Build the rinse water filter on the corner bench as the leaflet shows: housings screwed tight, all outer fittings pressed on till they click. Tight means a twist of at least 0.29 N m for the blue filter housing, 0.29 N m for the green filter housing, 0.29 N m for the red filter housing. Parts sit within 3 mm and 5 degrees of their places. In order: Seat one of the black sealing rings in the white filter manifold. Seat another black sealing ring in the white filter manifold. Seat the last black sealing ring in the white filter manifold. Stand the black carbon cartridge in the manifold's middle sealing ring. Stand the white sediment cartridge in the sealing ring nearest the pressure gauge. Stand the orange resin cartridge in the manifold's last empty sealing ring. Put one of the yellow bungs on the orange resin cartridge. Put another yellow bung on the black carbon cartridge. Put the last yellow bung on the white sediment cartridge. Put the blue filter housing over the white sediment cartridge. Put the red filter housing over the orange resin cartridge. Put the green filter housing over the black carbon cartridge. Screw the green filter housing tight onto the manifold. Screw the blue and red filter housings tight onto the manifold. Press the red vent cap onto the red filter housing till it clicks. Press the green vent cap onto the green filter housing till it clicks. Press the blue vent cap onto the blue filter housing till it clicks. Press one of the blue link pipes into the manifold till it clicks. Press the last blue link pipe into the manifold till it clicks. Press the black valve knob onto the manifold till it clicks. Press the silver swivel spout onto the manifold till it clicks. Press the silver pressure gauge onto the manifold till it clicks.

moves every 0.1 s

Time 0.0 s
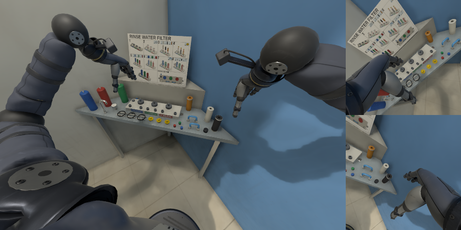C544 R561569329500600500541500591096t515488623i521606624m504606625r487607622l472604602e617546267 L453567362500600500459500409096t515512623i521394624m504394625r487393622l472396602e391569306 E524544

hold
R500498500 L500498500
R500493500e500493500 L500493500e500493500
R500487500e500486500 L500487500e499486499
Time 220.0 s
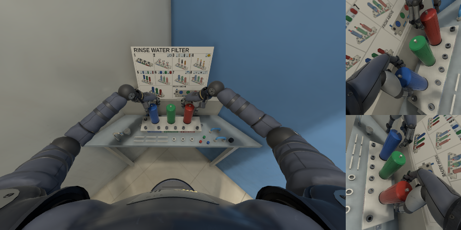C555 R531644359502600499411502545063t515507624i524586626m507586626r490540564l479538558e603600290 L473644359500600499441500419064t515493625i523414626m506414626r490460564l479461559e407608281 E500555

R499499500500451501500r500500502 L499500501500451501500r500500502
R499500500499450501500l500501501 L499501501501449501500
R500499500499448501500t500505500i500496500m500495500 L500501500501448501500t500495500i500504500m500505500
R500499500500447500500l500500501 L500500499500448501500
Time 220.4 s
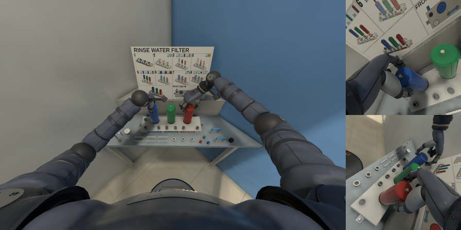C555 R531644359500600500405500470062t515508624i524585626m507585626r490540566l479539559e590594301 L473644359501600500513500401062t515492625i523414626m506415626r490460566l478461559e420617280 E500555

R500499499500457500500i500496500m500495500 L500500499500457501500i500504500m500505500
R499499499500478500500t500504500i500495500m500494500 L500500499500477501500t500501500i500504500m500505500
R500500500t500499500i500495500m500499500 L501500500i500504500m500505500
Ri500495500m500500499 Li500505500m500505500
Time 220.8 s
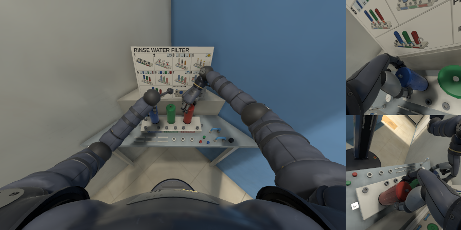C555 R530644358500600500423500436053t515512625i524580626m507580626r490540566l478539559e580590307 L473644359501600500551500414056t515491625i523419626m506421626r490460566l478461559e431620282 E500555

R500500500500500499500t500503500i500499500m500497499 L501500499i500505500m500501500
Rt500510499i499496499m500494498r500500498l501501499 Li500505500
R501500500t501517498i499493499m500491498r500500497l501500497 Lt500494500i500503500m500504499r500500499
Rt501518498i499491499m499490498l501500497 Lt501487499i500506499m500507498r500500497l500500498
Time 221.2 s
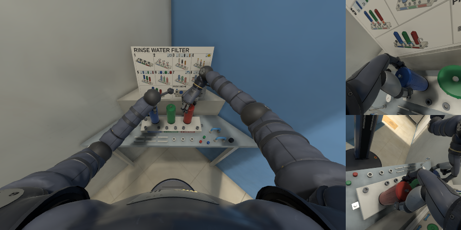C555 R531644358501600500424501435051t515513624i524578625m507579625r490540565l479539558e580589307 L473644359500600500551500414054t515491625i524423626m506422626r490460566l478461559e431620282 E500555

R501499500500510500500t501518498i499490499m499489498r500500497l501500497 L501500499500509500500t501481498i499509498m500510497l501500497
R501500500500530500500r500500497l501500497 L501500500499530500500t501483498r500500497
R501500501500546500500e542517475 L502500500499547500500t501482498i499511498m500511497r500500497l501499498
R501500501501552500500r500500497l500500498 L502500499500552500500m500511498r500500497l501500498
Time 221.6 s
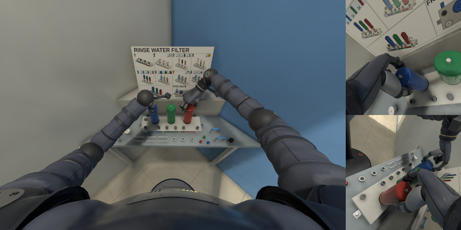C555 R531644359501600500405501470050t515513624i524578626m506579625r490540561l480539555e590594302 L473644360499600499513499401051t515489624i524423625m506423625r490460562l479460556e422618280 E500555

R501500501501553500500 L501500499500552499500t500482498r500500497l500500498
R502500501501552501500t500517498r500501497l500501498 L501500499500551499500r500500497l500500498
R501500501501550501500e515522471 L501500499500550499500
R502500501501549500500e503526474 L500500499500549499500i499510499r500499497l500499498
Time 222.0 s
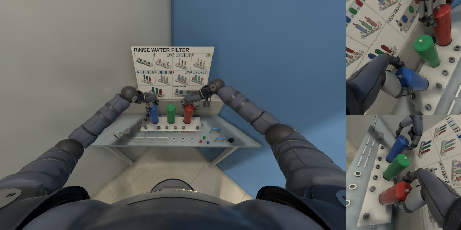C555 R530644359501600499411501545050t515513625i524578626m506579625r490541558l479540552e602602289 L474644359499600500440499420051t515489624i524424625m506424625r490460559l479460554e408609281 E500555

R502500501501549500500r500501498l500501499 L500500499500548499500
R502500501501549500500 L500500499499549500500
R503500501500550500500 L500500500499550500500r500499499l500499499
R502500501500551500500r499501499l500501499 L499500500499551500500
